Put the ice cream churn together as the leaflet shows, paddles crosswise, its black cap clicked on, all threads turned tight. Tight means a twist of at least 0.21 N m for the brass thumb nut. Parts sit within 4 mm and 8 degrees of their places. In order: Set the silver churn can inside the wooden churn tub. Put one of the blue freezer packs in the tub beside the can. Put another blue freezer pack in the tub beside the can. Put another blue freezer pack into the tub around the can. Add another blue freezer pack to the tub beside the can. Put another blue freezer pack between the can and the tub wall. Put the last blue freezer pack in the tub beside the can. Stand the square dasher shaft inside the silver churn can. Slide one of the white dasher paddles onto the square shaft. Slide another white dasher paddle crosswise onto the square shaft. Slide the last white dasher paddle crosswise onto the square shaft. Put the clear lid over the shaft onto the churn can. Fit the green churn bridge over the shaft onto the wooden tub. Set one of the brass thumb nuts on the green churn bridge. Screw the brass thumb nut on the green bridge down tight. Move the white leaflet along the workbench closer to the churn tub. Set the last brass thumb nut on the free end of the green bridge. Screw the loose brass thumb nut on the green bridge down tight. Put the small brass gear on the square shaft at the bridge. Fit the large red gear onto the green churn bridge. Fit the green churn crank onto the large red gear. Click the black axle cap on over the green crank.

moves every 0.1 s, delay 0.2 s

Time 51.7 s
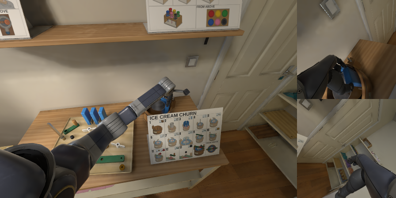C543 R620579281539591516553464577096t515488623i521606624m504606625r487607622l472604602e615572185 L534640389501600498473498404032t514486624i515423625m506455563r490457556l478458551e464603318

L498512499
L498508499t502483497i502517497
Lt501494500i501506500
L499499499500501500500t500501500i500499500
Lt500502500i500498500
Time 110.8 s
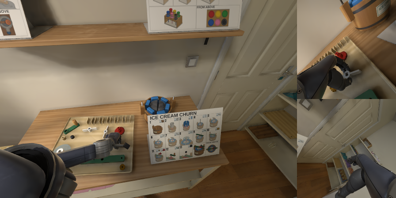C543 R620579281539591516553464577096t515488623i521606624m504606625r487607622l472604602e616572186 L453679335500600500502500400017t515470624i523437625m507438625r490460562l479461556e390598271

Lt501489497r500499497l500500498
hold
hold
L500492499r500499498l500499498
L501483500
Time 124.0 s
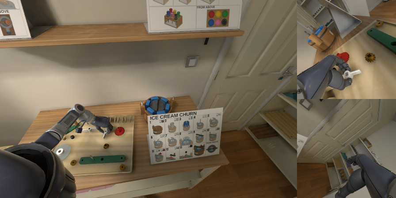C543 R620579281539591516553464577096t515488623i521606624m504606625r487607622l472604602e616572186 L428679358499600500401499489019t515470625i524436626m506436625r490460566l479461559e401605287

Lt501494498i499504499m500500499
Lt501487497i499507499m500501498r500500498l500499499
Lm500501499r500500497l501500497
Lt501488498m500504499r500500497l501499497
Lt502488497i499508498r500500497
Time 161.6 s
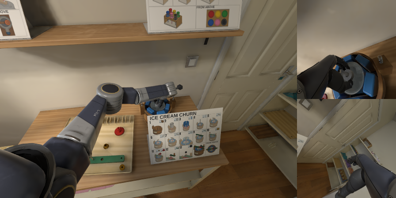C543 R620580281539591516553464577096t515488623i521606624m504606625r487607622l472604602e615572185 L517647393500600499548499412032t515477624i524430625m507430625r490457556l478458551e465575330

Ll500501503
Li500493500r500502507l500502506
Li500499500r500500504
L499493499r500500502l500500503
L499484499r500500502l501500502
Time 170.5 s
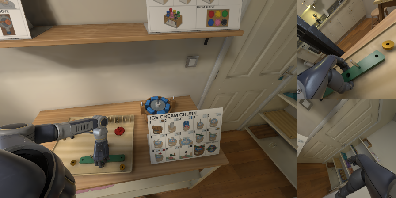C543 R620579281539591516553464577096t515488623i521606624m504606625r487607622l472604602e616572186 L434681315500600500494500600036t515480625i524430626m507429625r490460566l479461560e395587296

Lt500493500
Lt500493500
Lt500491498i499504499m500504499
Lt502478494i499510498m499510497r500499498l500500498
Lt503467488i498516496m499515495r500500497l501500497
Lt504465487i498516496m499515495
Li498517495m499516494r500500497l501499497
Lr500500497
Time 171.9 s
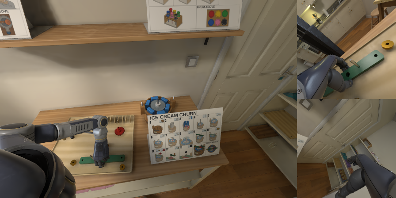C543 R620579281539591516553464577096t515488623i521606624m504606625r487607622l472604602e616572186 L434681315500600500494500600030t515475625i524430625m506430625r491460559l479460553e395587296

L500483499500499500500t503466487r500499499l500499499
L503472502500496500500
L507467504500491500500e494485499
L511472507500486500500m500516494r500499499l500500499e496489500
L515480510500483500500e499497500
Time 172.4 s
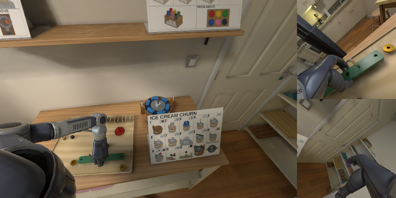C543 R620579281539591516553464577096t515488623i521606624m504606625r487607622l472604602e616572186 L435674315500600500492500600030t515475625i524430625m506430625r490459557l478458552e393584295

L516485510500482500500e500501499
L515488510500482500500e500501499
L515490510500482500500e500502499
L515490510500482499500e500502499
L515491510500482499500
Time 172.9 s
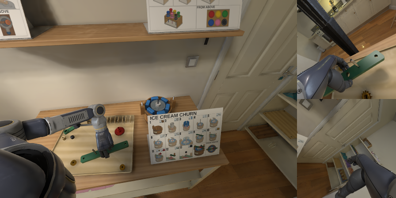C543 R620579281539591516553464577096t515488623i521606624m504606625r487607622l472604602e616572186 L443664320500600500462500592030t515475625i524430625m506430625r490458556l478458551e392582294

L516491510501482500500
L516491510501482500500
L515491510500481500500
L515491511500481500500e499500499
L516491511500482500500e499498500
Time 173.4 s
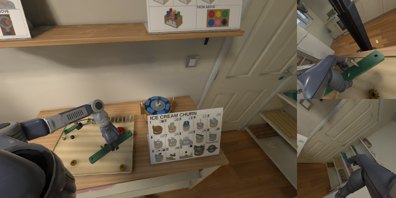C543 R620579281539591516553464577096t515488623i521606624m504606625r487607622l472604602e616572186 L451659327500600500432500573030t515475625i524430625m506430625r490458556l478458551e392583293

L516491510501482500500e500501499
L516491510501482500500e499500498
L516491510500482500500e500499500
L516490511500482500500e500499501
L517490511501482499500e500499501
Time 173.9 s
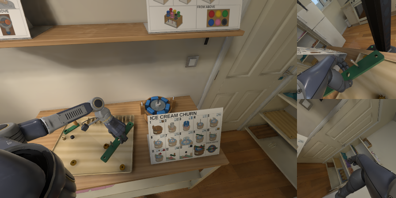C543 R620579281539591516553464577096t515488623i521606624m504606625r487607622l472604602e616572186 L460655333500600500411500545030t515475625i524430625m506430625r490458556l478458551e391584292

L517490511501482499500e501499502
L516490511500482500500e501497503
L516491512500482500500e502495506
L517490512501482500500e502493507
L517490511501482500500e502491508
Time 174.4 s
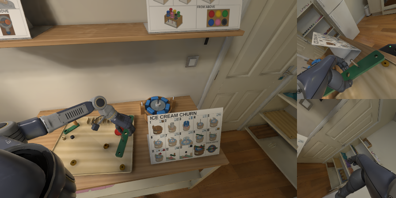C543 R620579281539591516553464577096t515488623i521606624m504606625r487607622l472604602e616572186 L470651340500600499401500511030t515475625i524430625m506430625r490458556l478458551e392583293

L518490511500482500500e504490511
L518490512500482500500e505488513
L518489513501481499500e507485515
L518489512500481499500
L519489512500482500500
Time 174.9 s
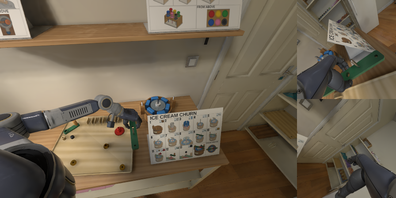C543 R620579281539591516553464577096t515488623i521606624m504606625r487607622l472604602e616572186 L479646347500600500403499477030t515475625i524430625m506430625r490458556l478458551e394577299

L519489513500482500500
L520489513500481500500
L520489513501481500500
L520488514501481499500
L519488514500481499500
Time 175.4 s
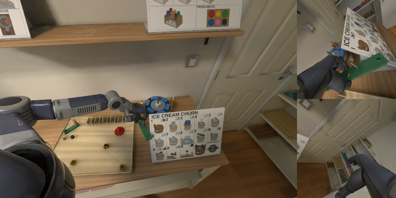C543 R620579281539591516553464577096t515488623i521606624m504606625r487607622l472604602e616572185 L490641355500600499417499445029t511475624i524431625m507429625r490458556l478458551e400569309

L518489514500481500500t508466487r500499500
L518489516500481500500e524501518
L517489518500481500500t512466487i498514496m499518493e526499518
L516489519500481500500e527499517
L515489519501481500500e528498516
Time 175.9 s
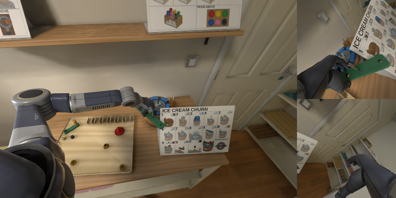C543 R620579281539591516553464577096t515488623i521606624m504606625r487607622l472604602e616572186 L501635363500600499441500419029t509475624i524432625m507429625r490457556l478458551e411570318

L514488520501481500500
L512488522500481500500
L511488523500481500500t508466487i497516495
L509488525500481501500
L508489526501482501500e533493510
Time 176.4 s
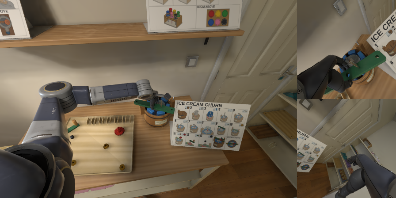C543 R620579281539591516553464577096t515488623i521606624m504606625r487607622l472604602e616572185 L509630375501600499473500404030t515475624i524430625m507430625r490457556l478458551e426569326

L508489527501482500500e535492509
L507490528500481500500e537495507
L507494528500482500500e539499505
L507499525501484500500t502466487i499518495m499515494e538499503
L504508514501490500500
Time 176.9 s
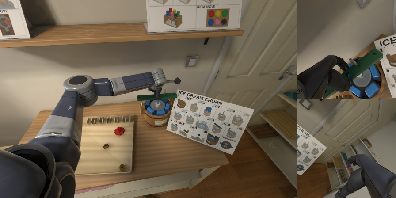C543 R620579281539591516553464577096t515488623i521606624m504606625r487607622l472604602e616572185 L514625390500600499509499400030t518475625i523430625m507431625r490457556l478458551e444567331

L500513504501496500500
L498510499
L498503498
hold
L499499499t501466487
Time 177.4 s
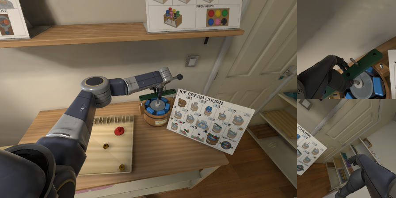C543 R619579281539591516553464577096t515488623i521606624m504606625r487607622l472604602e615572185 L516629398500600499525499403030t518475625i524430625m506431625r490457556l478458551e454568331

hold
hold
hold
hold
L497497498t501466487i498517495
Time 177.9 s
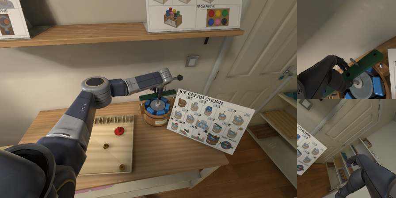C543 R620579281539591516553464577096t515488623i521606624m504606625r487607622l472604602e615572185 L516629398500600500525500403030t517475625i524430625m506431625r490457556l478458551e455569331

hold
hold
L498498499
hold
hold
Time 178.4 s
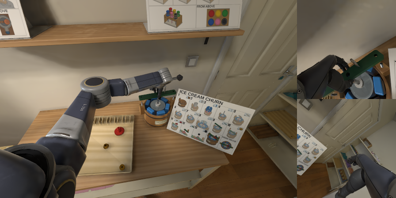C543 R620579281539591516553464577096t515488623i521606624m504606625r487607622l472604602e615572185 L516629398500600500525500403030t516475625i524430625m506430625r490457556l478458551e454569331

L499500494500501499500
L500502489501502499500
L500504489t501467488
L500504491500501499500
L499504494
L499504497
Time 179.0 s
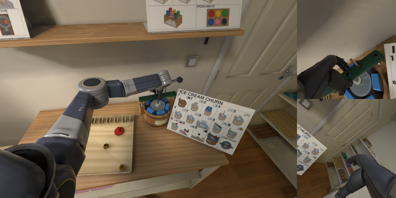C543 R620579281539591516553464577096t515488623i521606624m504606625r487607622l472604602e615572185 L516631395501600501523500403030t515475625i524430625m506430625r490457556l478458551e452570331

L499502499
L499500500
hold
hold
hold
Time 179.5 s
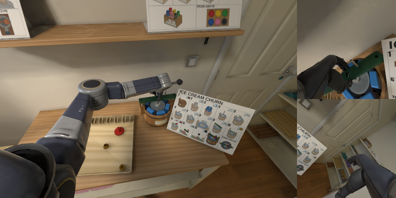C543 R620579281539591516553464577096t515488623i521606624m504606625r487607622l472604602e615572185 L516633393501600500522500403030t514475624i524431625m506430625r490457556l478458551e451571331

L499498498501497500500
L499499499502495501500
L499501499t504467488m499517493
L500502499500499500500
L499503499
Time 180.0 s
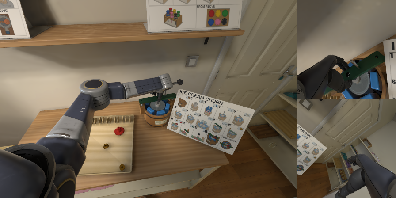C543 R620579281539591516553464577096t515488623i521606624m504606625r487607622l472604602e615572185 L516633394500600502527502404030t514475624i524431625m506430625r490457556l478458551e453571331

L499505498
hold
hold
L499501499
L499497498
L499497498
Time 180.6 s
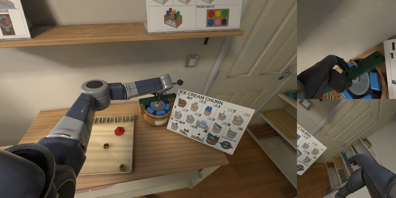C543 R620579281539591516553464577096t515488623i521606624m504606625r487607622l472604602e616572186 L517634394501600502527502404030t513475624i524431625m506430625r490457556l478458551e453572331

L499497499t505467488i498517495
hold
hold
hold
hold
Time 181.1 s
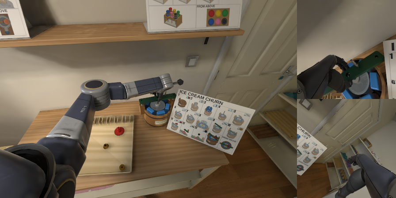C543 R620579281539591516553464577096t515488623i521606624m504606625r487607622l472604602e615572185 L517633393501600501527501404030t514475625i524431625m506430625r490457556l478458551e453571331

hold
hold
L498498500500501498500e497498500
Le497498500
L498499499500501498500
L499502499
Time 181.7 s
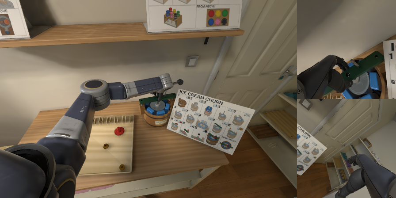C543 R620579281539591516553464577096t515488623i521606624m504606625r487607622l472604602e615572185 L517633394502600501526501404030t515475625i524431625m506430625r490457556l478458551e452571331

L498503499
L498503499
L499501499
hold
hold
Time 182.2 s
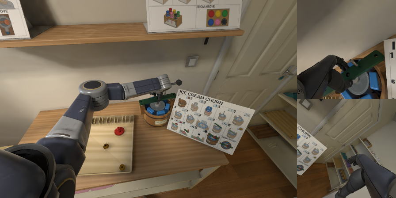C543 R620579281539591516553464577096t515488623i521606624m504606625r487607622l472604602e615572185 L516635394503600501526500403030t515475625i524431625m506430625r490457556l478458551e451572331

L499504499
L499509499
L499511499
L499510499
L499513499
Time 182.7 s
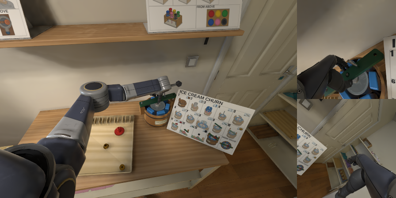C543 R620579281539591516553464577096t515488623i521606624m504606625r487607622l472604602e615572185 L516637394503600501526500403030t515475625i524431625m506430625r490457556l478458551e452574331

L499515499t503474492i498513497m500512496
L499514499t501491498i499504499m500504499
Lt500501500i500499500m500499501
Lt500502500i501497500m500498501
Lt500506501i501494501m500494501
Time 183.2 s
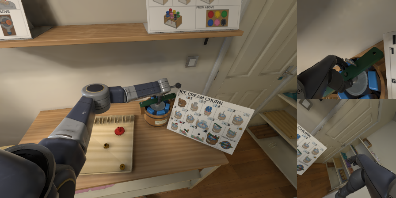C543 R620579281539591516553464577096t515488623i521606624m504606625r487607622l472604602e616572186 L517640395503600502526501403030t515476625i523431625m506431624r490457556l478458551e453576331

L497497497t500506500i500494500m500494500
L498497497t500508500i500493500m500493500r500502503l501502504
Li500496500m500496500r500502506l500501503
Lt500503499r500501504l501502506
Lt501500500r500500502
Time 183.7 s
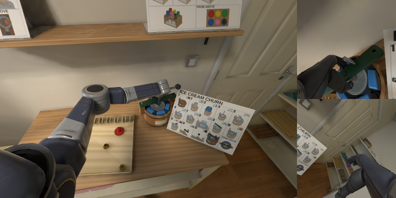C543 R620579281539591516553464577096t515488623i521606624m504606625r487607622l472604602e615572185 L516641394503600501526500403042t515481625i523425625m506425625r490458557l478459552e452576330

Lt500499500r500500502l500500503
L499500499l500500502
L499500499r500500502l500500502
Lr500500502
Lr500500502
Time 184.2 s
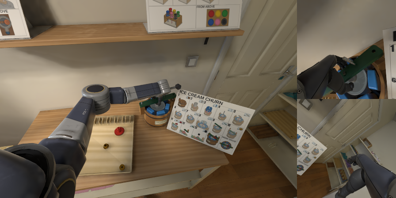C543 R620579281539591516553464577096t515488623i521606624m504606625r487607622l472604602e615572185 L516642394503600501526500403046t515484624i524423625m506423625r490459562l478461558e452576330

hold
Lr500501501
L497498499500500499500r500501501e499496501
L493494498501500496500
L491491497502500494500
L490491497502499494500
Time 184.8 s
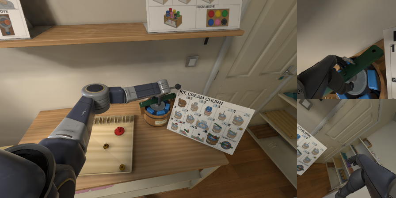C543 R620579281539591516553464577096t515488623i521606624m504606625r487607622l472604602e615572185 L516641394504600501526500403046t515484624i524423625m506423625r490460565l478461559e452575330

L492493498501499495500t500495500i500504500m500504500
hold
L499499498t500495500i500505500m500504500
Lt500496500i500504500m500504500
Lt500496500i500504500m500504500
